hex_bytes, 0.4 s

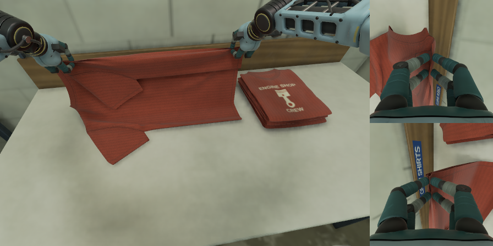R 195 320 644, -11 72 69, 10 69 -71, 0, tips 18 -11 128, 19 6 126, -19 9 130, -19 -7 131. L -400 319 553, -11 72 69, -11 -69 71, 2, tips 18 8 131, 19 -10 131, -19 -13 130, -19 5 131. Base. Head -9 49. Camera 576, 0 75 66, 100 0 0

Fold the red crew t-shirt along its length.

8007FF80A800800800FFF8008008008008008008008008008008008007FF80180A800800800FFF800800800800800800800800800800800800800800800800800
